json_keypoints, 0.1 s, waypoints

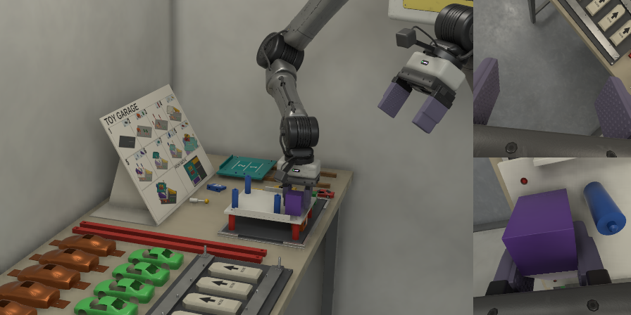R 281 -220 88, -1 -1 -100, 51 -86 0, 37. L 466 198 421, 54 -19 -82, -34 -94 0, 94. Base. Camera 1451 893 724, -62 -72 -31, -76 65 2
{"right": {"points": [282.4, -219.4, 207.5, 266.7, -195.8, 87.4, 296.1, -244.8, 87.6]}, "left": {"points": [400.9, 221.0, 519.2, 446.4, 144.4, 420.6, 485.0, 251.7, 420.9]}, "base": [0.0, 0.0, 0.000]}

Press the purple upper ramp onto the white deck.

{"right": {"points": [281.7, -220.4, 201.5, 269.2, -200.1, 81.5, 293.6, -240.6, 81.5]}, "left": {"points": [401.6, 221.1, 519.6, 446.4, 144.4, 420.8, 484.8, 251.7, 420.7]}, "base": [0.2, 0.0, 0.001]}
